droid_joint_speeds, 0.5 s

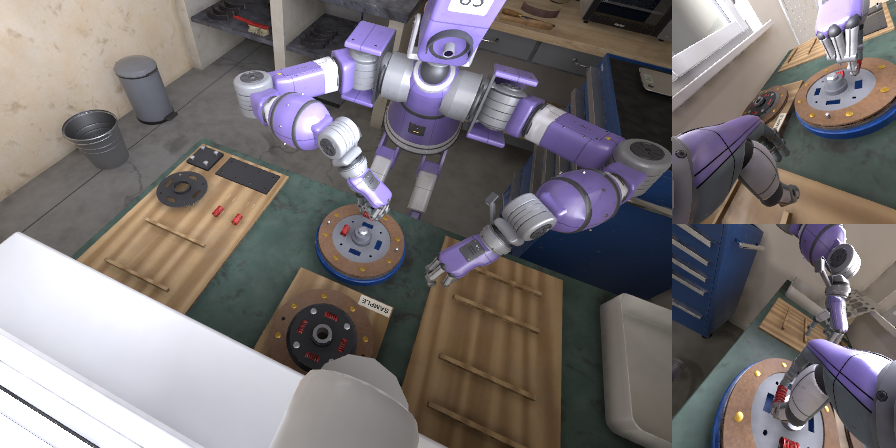R joints 120 45 -79 120 95 -61 -8, 436 -22 86, 0 0 -100, 15 99 0, 13, tips 15 27 124, 15 65 126, 6 45 62, -10 43 56. L joints 142 65 -108 113 94 -48 1, 522 188 72, 0 0 -100, -69 72 0, 43, tips 14 -18 124, 23 -75 126, 6 -76 126, -10 -40 66. Torso joints 288. Base. Camera 960 51 730, -57 -17 -80, -39 92 7

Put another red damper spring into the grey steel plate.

[-0.09, -0.05, -0.01, -0.09, 0.06, -0.01, -0.29, 1.00, 0.000, 0.000, 0.000, 0.000, 0.000, 0.000, 0.000, 0.000, 0.000, 0.000, 0.000, 0.000, 0.00, 0.00, 0.00, 0.00, 0.00, 0.00, 0.00, 0.55, 0.000, 0.000, 0.000, 0.000, 0.000, 0.000, 0.000, 0.000, 0.000, 0.000, 0.000, 0.000, 0.000, 0.000, 0.000, 0.000]
